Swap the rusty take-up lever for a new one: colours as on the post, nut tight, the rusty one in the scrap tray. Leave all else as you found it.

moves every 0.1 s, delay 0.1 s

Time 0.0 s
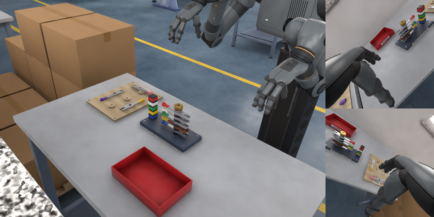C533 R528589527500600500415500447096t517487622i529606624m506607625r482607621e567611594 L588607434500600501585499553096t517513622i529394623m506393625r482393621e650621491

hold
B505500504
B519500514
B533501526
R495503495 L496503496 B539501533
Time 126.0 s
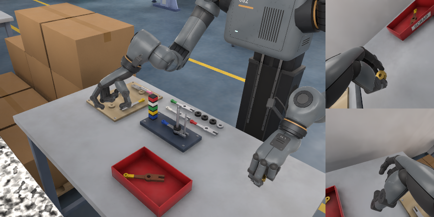C533 R463615434501595468402507516028t517516608i527577609m506543575r487540567e518608521 L569635383500600500577500564021t517473623i525435625m506436625r486458556e662533395

R489499515501518500500
R488499516501518500500
R488499515500518501500
R488500515500518501500
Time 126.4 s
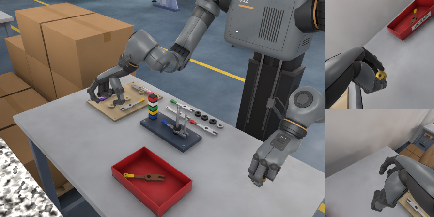C533 R458615440493595468410507542028t517516608i527577609m506543575r487540567e519608519 L569635383500600500577500564021t516473623i525435625m506436625r486458556e662533395

R488499515501518500500
R489499515501518500500e496495493
R489500514500517500500e496495494
R490500513500515500500e497496494
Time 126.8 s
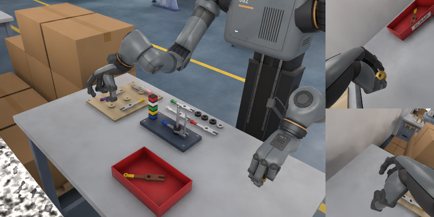C533 R453615447484595472424507565028t517516608i527577609m506543575r487540567e519607516 L569635383500600500577500564021t516473623i525435625m506436625r486458556e662533395

R493500509500511500500 Lt503484495i500508497
R496500506501507500500
R498499503500504500500
hold
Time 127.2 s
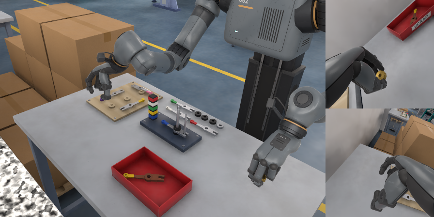C533 R449615451480595475437507577028t517516608i527577609m506543575r487540567e518605514 L569635383500600500577500564021t516473623i525435625m506436625r486458556e662533395

hold
B499500500
B491500497
B477500492
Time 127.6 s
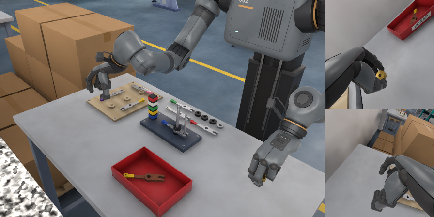C533 R449615451479595475438507578028t517516608i527577609m506543575r487540567e518605514 L569635383500600500577500564021t517473623i525435625m506436625r486458556e662533395

B462500486
B451501483
B445501481
B446501482
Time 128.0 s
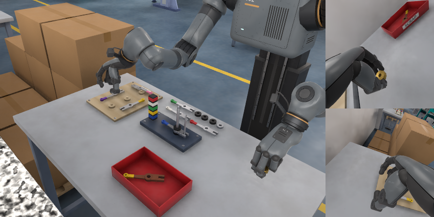C533 R457615466479595476441507580028t517516608i527577609m506543575r487540567e529605526 L575635394500600500579500562021t517473623i525435625m506436625r486458556e668533403

B452501485
B464501488
B479500494
hold
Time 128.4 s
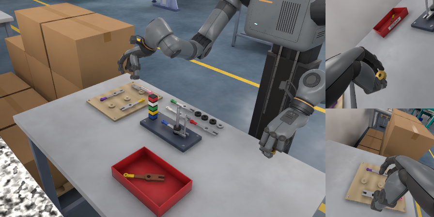C533 R471614489477594477445507583028t517516608i527577609m506543575r487540567e545605544 L585634410499600500582501558021t517473623i525435625m506436625r486458556e678534414

hold
hold
hold
hold
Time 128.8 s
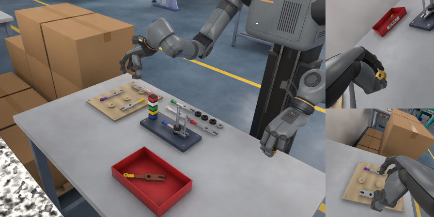C533 R472615489477595477445507583028t517516608i527577609m506543575r487540567e546605545 L586635410500600500582500558021t517473623i525435625m506436625r486458556e679534415

hold
hold
hold
hold
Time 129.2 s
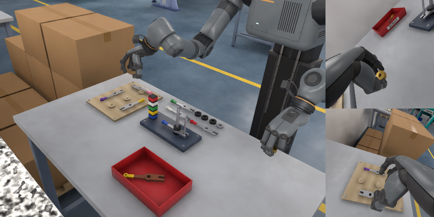C533 R472615489477595477445507583028t517516608i527577609m506543575r487540567e546605545 L586634411500600500582500558021t517473623i525435625m506436625r486458556e679533415

hold
R501505501
R500512501
R500522501
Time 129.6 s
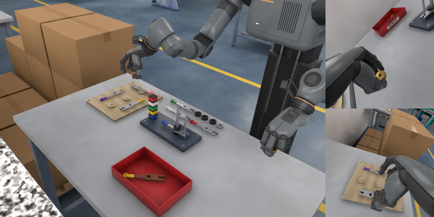C533 R472616489477595477445507583028t517516608i527577609m506543575r487540567e547605546 L586634411500600500582500558021t517473623i525435625m506436625r486458556e679533415

R499530501
R499539502
R500542503
R501540503500501500500
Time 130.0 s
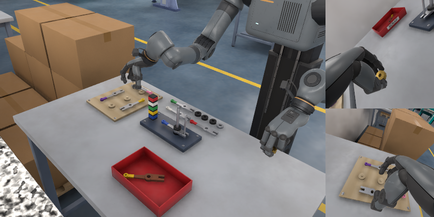C533 R472628490477595477445507583028t517516608i527577609m506543575r487540567e550608548 L586635411500600500582500558021t517473623i525435625m506436625r486458556e679533415

R500534502e504504506
R500525500e500502506
R500516501e498501506
R500508501
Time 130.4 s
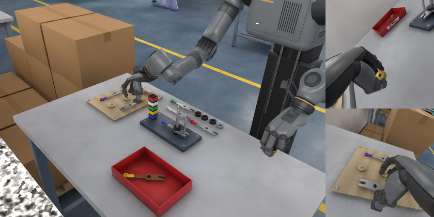C533 R472644490477595478446507584028t517516608i527577609m506543575r487540567e552611551 L586635411500600500582500558021t517473623i525435625m506436625r486458556e679534415

R500502501
hold
hold
hold
R500505500t500503500i500497500
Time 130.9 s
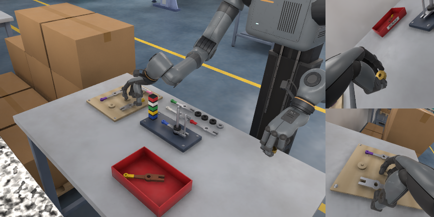C533 R472645491477595477446507584028t517516608i527577609m506543575r487540567e552611551 L586635411500600500582500558021t517473623i525435625m506436625r486458556e679534415

R499510499500499501500t500502500i500498500m500500499e497499504
R499513499t500505499i499495499m500500498r500500498e494498506
R498512500500499500500t500501500i500499500m500501500r500501500e495498505
R499508500t500504499i499496499m500500499r500500499e498499502
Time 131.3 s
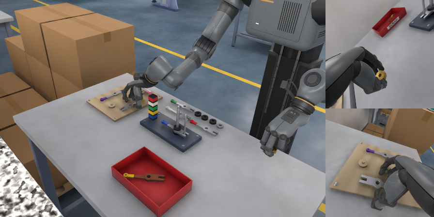C533 R471650490476595477445506583022t517520607i526573608m506544574r487540566e550610553 L586635411500600500582500558021t517473623i525435625m506436625r486458556e679533415

Rt500499501i500501501m500500501r500500501
Ri500502502
Rt500497501i500503502
Rt500501500i500499501
R500502500t500504500i500496501
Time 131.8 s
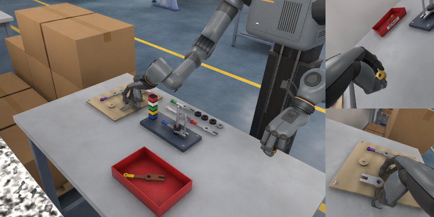C533 R471650490476594477444506583022t518520608i526572608m506544575r487540567e550610553 L586635411499600500582500558021t517473623i525435625m506436625r486458556e679533415

hold
Rt500504500i500496501
Ri500496500
Rt500502500i500495500
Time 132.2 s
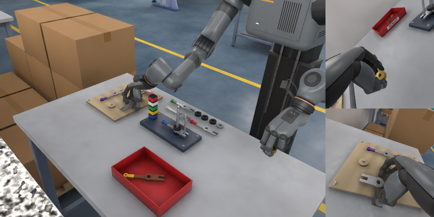C533 R471650490476595477444506583016t518524607i526568609m506544575r487540567e550610553 L586635411500600500582500558021t517473623i525435625m506436625r486458556e679533415

Rt500502500i500496500
Rt500503500i500496500
Rt499500500i500499500
Rt500504499i500496498m500500498r500500498
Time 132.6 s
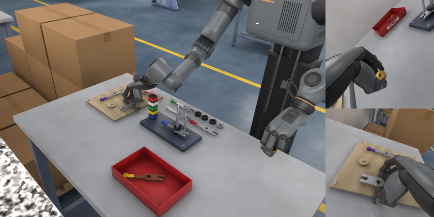C533 R471650490477595477444506583012t518526607i525564609m506544575r487540567e550610553 L586634411500600500582500558021t517473623i525435625m506436625r486458556e679533415

Rt500507498i499493497m500500497r500500497
Rt501509497i500492496m500500497
Rt501509497i499491496m500500497r500500497
R500500500t501509497i499490496m500500497r500500497
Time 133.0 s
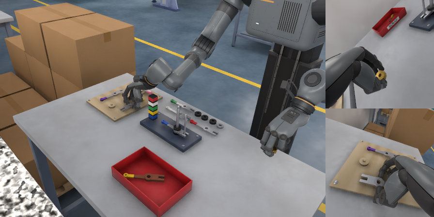C533 R471650490477595477444506583010t517527607i525563608m506544572r487540564e550610553 L586635411500600500582500558021t517473623i525435625m506436625r486458556e679533415

R500498500m500500497r500500497
R500492500t501507498i499491497m500500497r500500497
R500484500t502504499i500494498m500500497
R500472501t502503499i500495498m500500497r500501497
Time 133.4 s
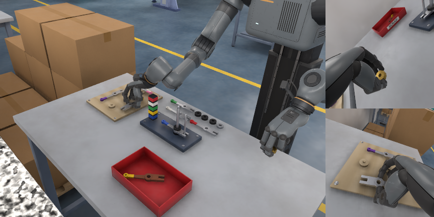C533 R471647490477595477444506583010t516527608i525563609m506544567r487540560e549610553 L586635411500600500582500558021t517473623i525435625m506436625r486458556e679533415

R500462500m500500497
R501454498
R503451496m500501498r500501499e489492494
R508457492500497500500t501504498e491493495
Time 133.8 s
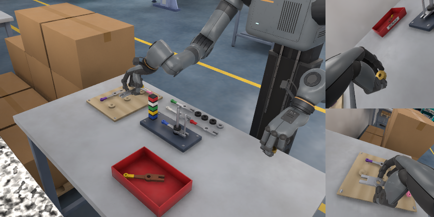C533 R472628489477595477444507583010t517527608i525563609m506544564r487542557e546607551 L586635411500600500582500558021t517473623i525435625m506436625r486458556e679534415

R512466489501492500500t501505498i500494497r500501499
R514478488501487500500t501506497i499493496
R512487488500484500500t501503499i500495498
R512493488500483500500
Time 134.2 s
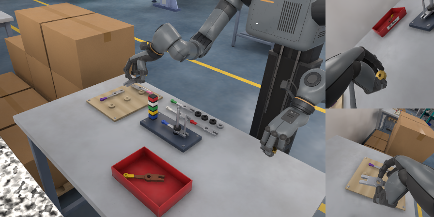C533 R477618485480595475433506574010t517527608i525563609m506545563r486543556e545606550 L586635411500600500582500558021t517473623i525435625m506436625r486458556e679534415

R514496486500482500500
R515498485499482500500
R516499484499482500500
R517499484500482500500
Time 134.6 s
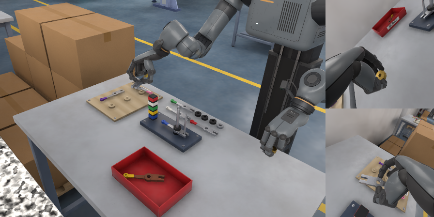C533 R484616477488595470414506551010t517527608i525563609m506545563r486543556e546608554 L586635411500600500582500558021t517473623i525435625m506436625r486458556e679534415

R518500484500482499500e499501507
R518500483500482499500
R517499483500482500500
R517500483499482500500i500495497
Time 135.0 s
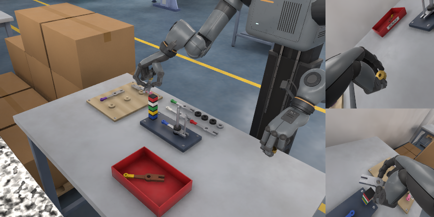C533 R491617471496595468405506529010t517527608i525563609m506545563r486543556e546608556 L586635411500600500582500558021t517473623i525435625m506436625r486458556e679534415

R517500483499482500500
R517500483500482500500
R517500483500482500500
R517500482500482499500
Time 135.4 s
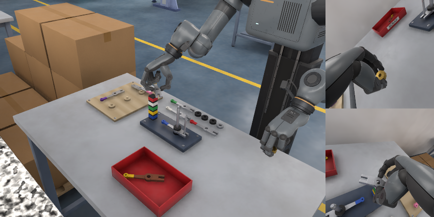C533 R500617462506595469400506499011t517527608i525563609m506545563r486543556e546609557 L586635411500600500582500558021t517473623i525435625m506436625r486458556e679534415

R517499482500482499500
R518499482499482500500e495496500
R518500483499482500500
R517500483500482500500t501504498
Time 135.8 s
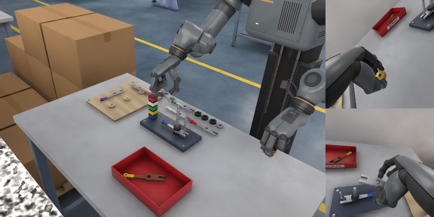C533 R508617455514595471404506472011t517527608i525563609m506545563r486543556e544607557 L586635411500600500582500558021t517473623i525435625m506436625r486458556e679533415

R517500483500483500500
R516500484499484500500t501503499
R514500486499485500500
R510500490500489499500
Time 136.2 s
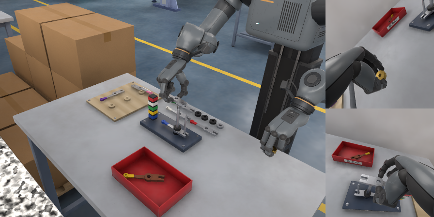C533 R514617448520595475413506452011t517527608i525563609m506545563r486543556e543606555 L586635411500600500582500558021t517473623i525435625m506436625r486458556e679533415

R506499493500493499500
R503499497
hold
hold
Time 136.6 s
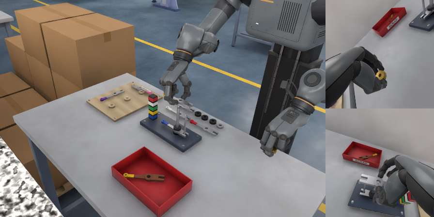C533 R517617446523595477417507444011t517527608i525563609m506545563r486543556e543605553 L586635411500600500582500558021t517473623i525435625m506436625r486458556e679533415

hold
R499501501
R497502501500501500500
R495503501500502500500
R496503501500503500500 Lt501485496i500508498m499509496
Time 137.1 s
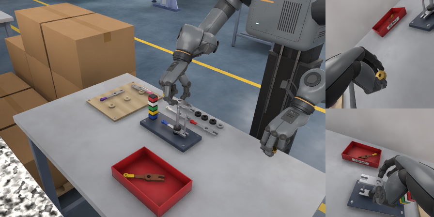C533 R516617446523595477417507445011t517527608i525563609m506545563r486543556e543605554 L586635411500600500582500558021t517473623i525435625m506436625r486458556e679533415

R498504501
R500505501
R500505500
R500505500
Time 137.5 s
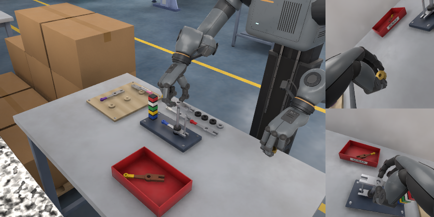C533 R515619446522595477416507447011t517527608i525563609m506545563r486543556e543606554 L586635411500600500582500558021t517473623i525435625m506436624r486458556e679533415

R500506500
R500506501
R501505501
R501505500
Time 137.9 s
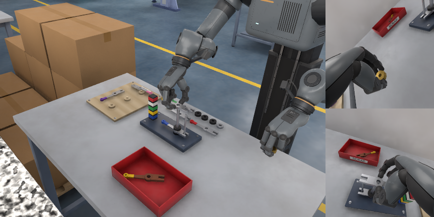C533 R515622446522595477416507447011t517527608i525563609m506545563r486543556e544607555 L586635411500600500582500558021t517473623i525435625m506436624r486458556e679533415

R500506500
R500505500
R500504500
R500504500
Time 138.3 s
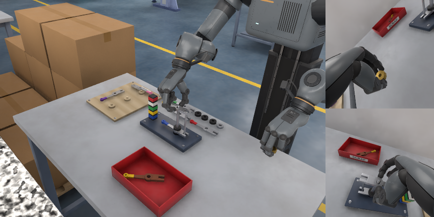C533 R515624446522595477416507447011t517527608i525563609m506545563r486543556e544607555 L586635411500600500582500558021t517473623i525435625m506436624r486458556e679533415

R500504501
R500504501
R500504500
R500505500
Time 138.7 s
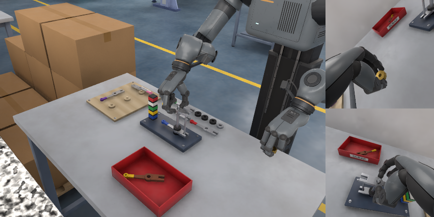C533 R515626446522595477416507447011t518527608i525563609m506545563r486543556e545607555 L586635411500600500582500558021t517473623i525435625m506436624r486458556e679533415

R500505501
R500504501
hold
hold
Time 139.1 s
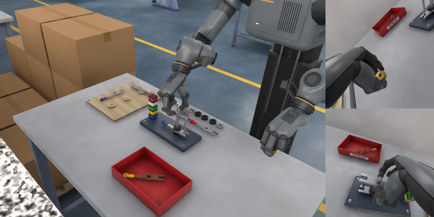C533 R515628446522595477416507447011t518527608i525563609m506545563r486543556e545608556 L586635411500600500582500558021t517473623i525435625m506436624r486458556e679533415

hold
R500506501
R500513501
R500521500t501504498
R500526500t501505498i499494498
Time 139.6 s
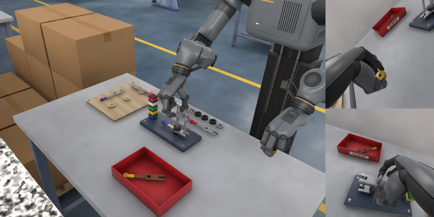C533 R515632446522595477416507447011t518527608i525563609m506545563r486543556e547609557 L586635411500600500582500558021t517473623i525435625m506436624r486458556e679533415

R500523501t501504498i500495498
R500517501
R500509501e499500503
hold
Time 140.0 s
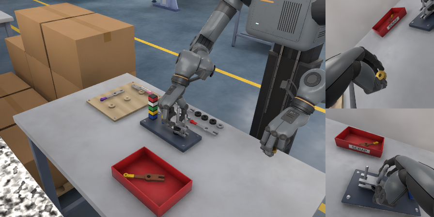C533 R515640446522595477416507447010t518527608i525563609m506545563r486543556e548610557 L586635411500600500582500558021t517473623i525435625m506436624r486458556e679533415

hold
R499501500500499500500i500495498
R499502500500498501500t500501499i500498499
Rt500499500i500501500
